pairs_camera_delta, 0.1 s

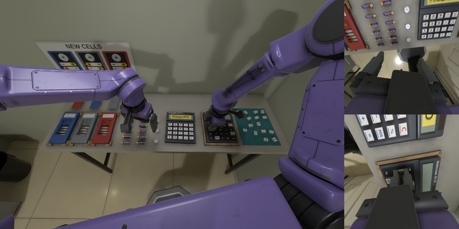R 195 62 681, 0 57 82, 1 -82 57, 15. L -117 40 539, 0 56 83, 95 26 -18, 94. Base. Camera 649, 0 -56 -83

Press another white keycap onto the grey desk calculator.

R: position x=+1 y=+1 z=+2 grip=-15 | L: position x=+0 y=+0 z=+0
